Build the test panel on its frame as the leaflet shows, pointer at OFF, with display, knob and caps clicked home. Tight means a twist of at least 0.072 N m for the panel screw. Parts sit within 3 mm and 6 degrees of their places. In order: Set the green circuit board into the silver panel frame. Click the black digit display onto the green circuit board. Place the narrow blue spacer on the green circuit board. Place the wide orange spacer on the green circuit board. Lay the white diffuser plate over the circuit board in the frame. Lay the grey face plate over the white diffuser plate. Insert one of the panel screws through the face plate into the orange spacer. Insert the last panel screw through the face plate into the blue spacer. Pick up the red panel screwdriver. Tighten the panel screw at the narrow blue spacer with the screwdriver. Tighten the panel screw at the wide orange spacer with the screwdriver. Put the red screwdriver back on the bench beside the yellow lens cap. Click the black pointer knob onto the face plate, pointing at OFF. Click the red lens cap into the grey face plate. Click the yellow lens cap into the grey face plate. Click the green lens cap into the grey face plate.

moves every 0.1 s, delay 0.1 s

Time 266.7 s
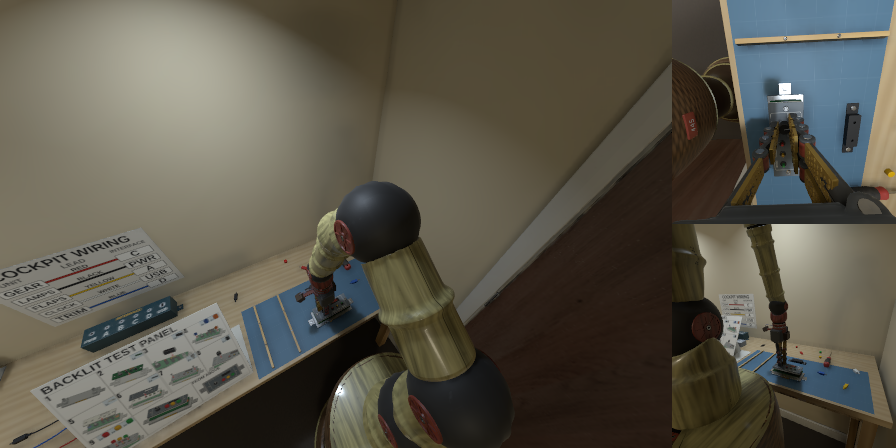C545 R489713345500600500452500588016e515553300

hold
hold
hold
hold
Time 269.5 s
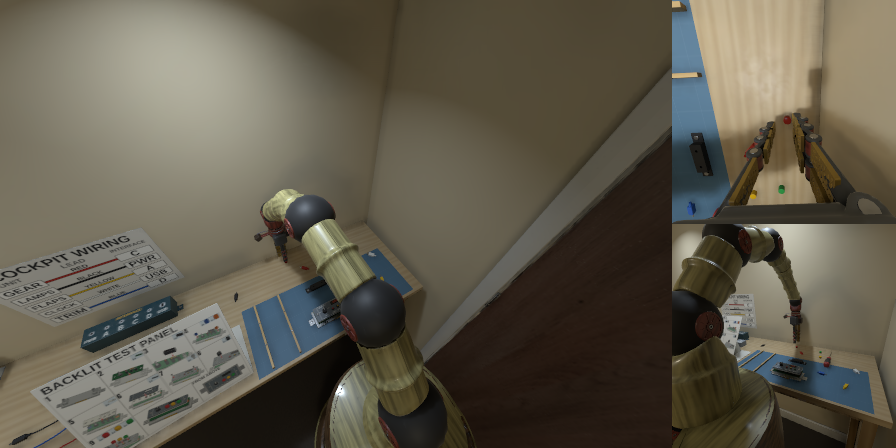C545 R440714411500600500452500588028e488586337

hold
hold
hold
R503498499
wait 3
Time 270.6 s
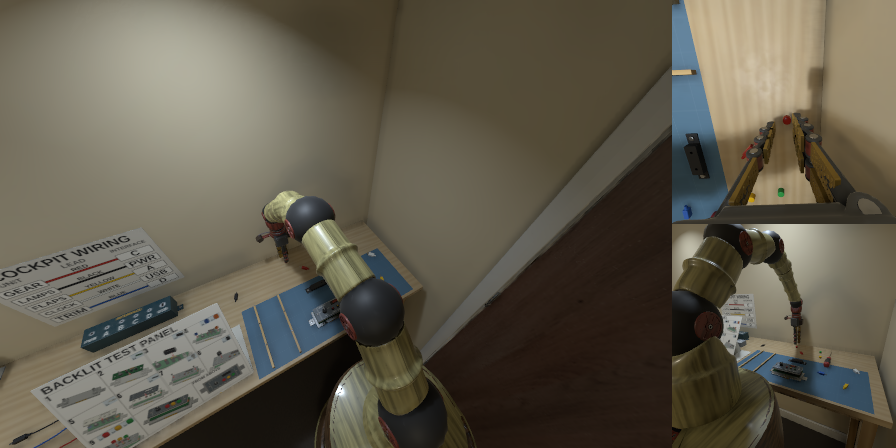C545 R441717412501600500452500588028e488588338

R502516500
R501512500
R501509499
R501507499
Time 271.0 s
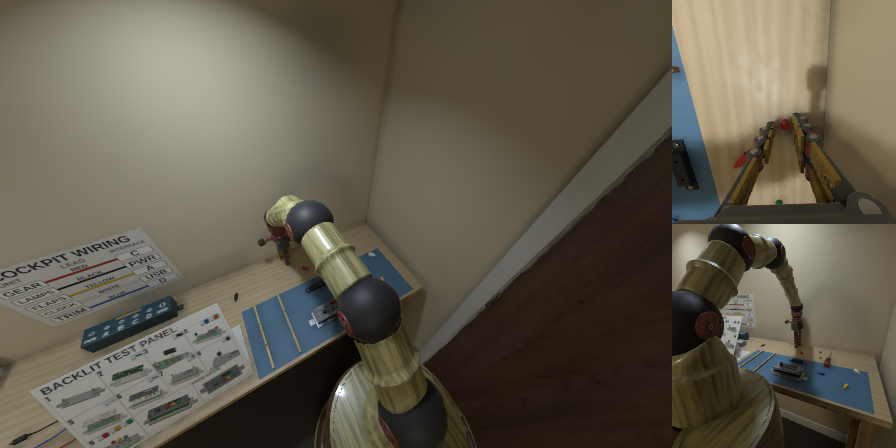C545 R441724412500600500452500588028e487593340

hold
hold
R500498499500500500490
R499496499500500500490
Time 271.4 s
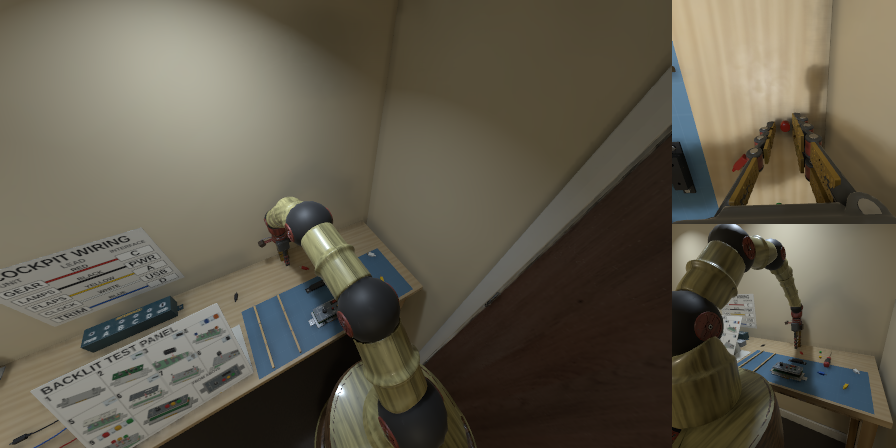C545 R441725413500600500452500588028e486594341

R499495500500500500480
R500495500
hold
hold
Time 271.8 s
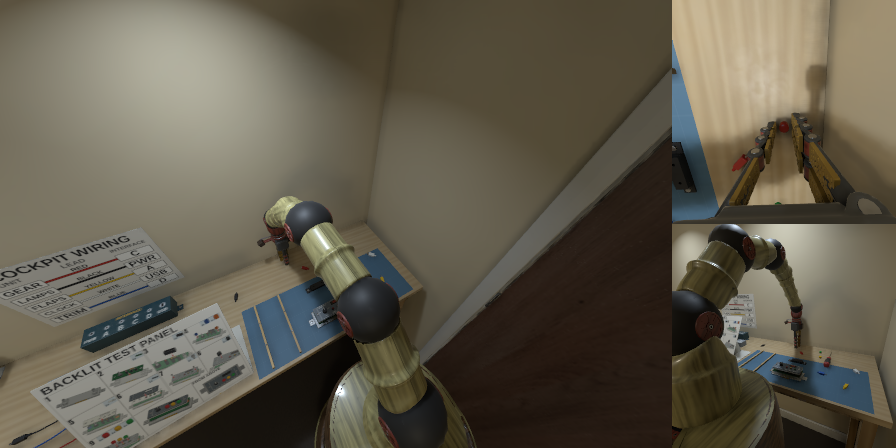C545 R440724412500600500452500588022e487593340

hold
hold
hold
hold
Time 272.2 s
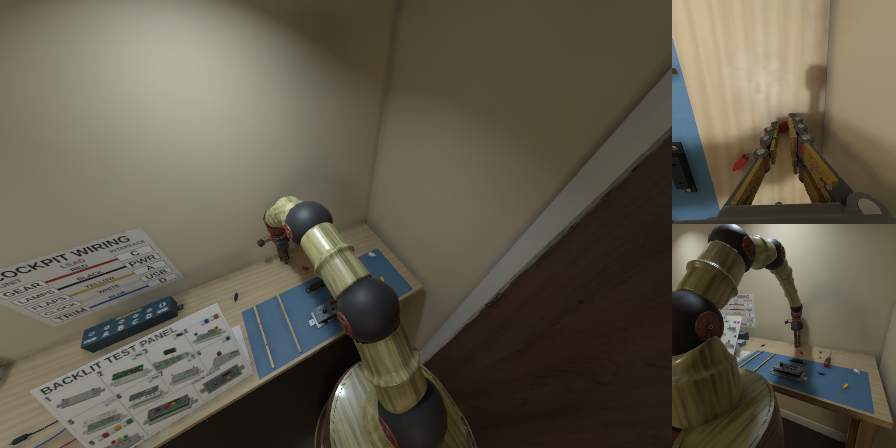C545 R440724412500600500452500588014e487593340

R501487499
R502474499
R502459499
R506456494
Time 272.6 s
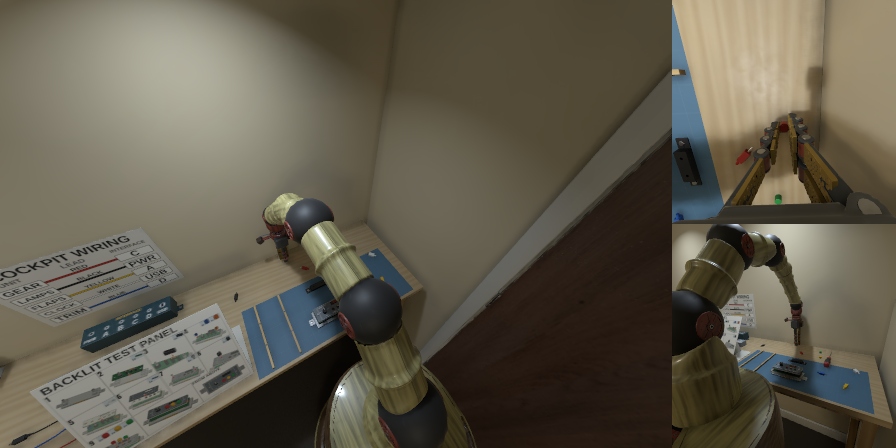C545 R440718412500600500452500588014e487590338

R517462482
R531475467
R542487456
R545493453
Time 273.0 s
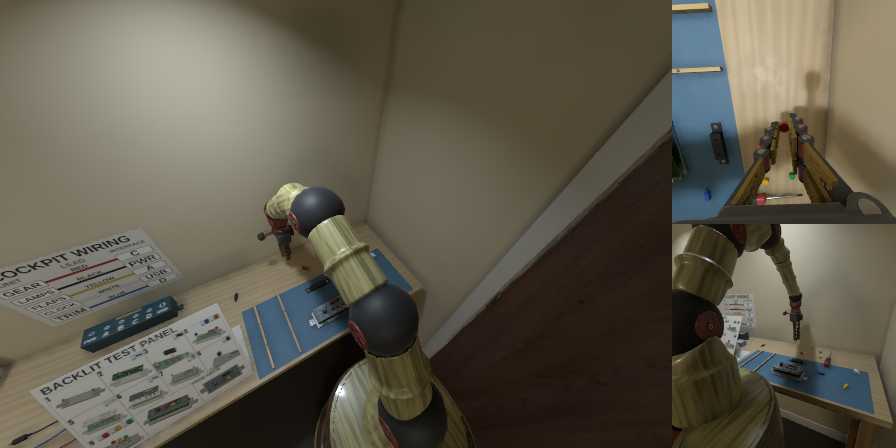C545 R448706403500600501452499588014e493577331

R546498451
R546499451
R546499451
R546499451
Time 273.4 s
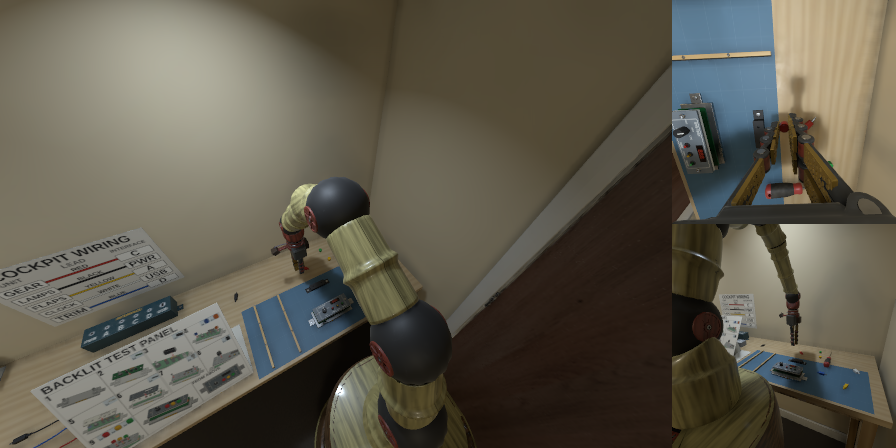C545 R465705385500600501452499588014e503564320

R546499451
R546498451499499500500
R546498451
R545499453
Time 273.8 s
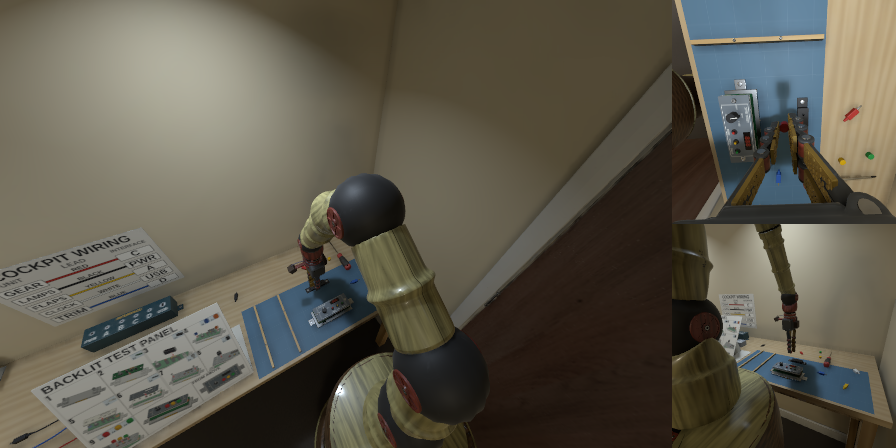C545 R483705365499600501452499588014e512555308

R540501458
R532503466
R520508479
R509511491
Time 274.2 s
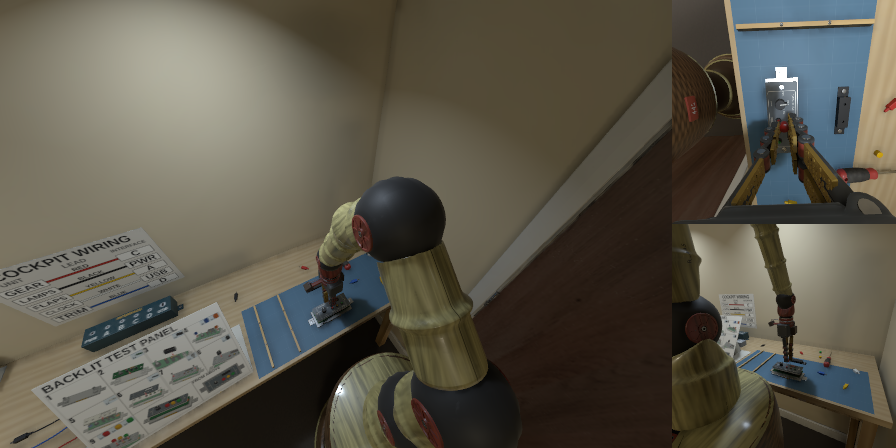C545 R497706350499600501452499588014e520550299

R502508499
R501503500
hold
hold
